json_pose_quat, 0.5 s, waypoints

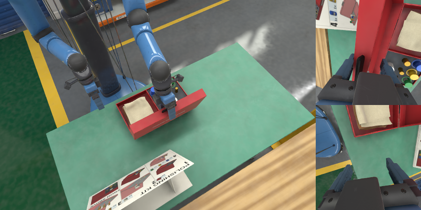R 384 -190 962, 29 -4 -96, 95 -13 29, 94. L 653 25 1011, 26 -4 -97, -96 13 -26, 70. Base. Camera 988 -243 1843, -40 26 -88, 60 80 -4
{"right": {"position": [0.384, -0.190, 0.962], "rotation": [0.113, 0.745, 0.650, 0.097], "gripper": 0.094}, "left": {"position": [0.653, 0.025, 1.011], "rotation": [0.086, -0.652, 0.746, -0.099], "gripper": 0.070}, "base": [0.000, 0.000, 0.000]}

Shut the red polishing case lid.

{"right": {"position": [0.383, -0.190, 0.962], "rotation": [0.117, 0.745, 0.648, 0.102]}, "left": {"position": [0.564, 0.037, 1.031], "rotation": [0.118, -0.647, 0.741, -0.137]}}
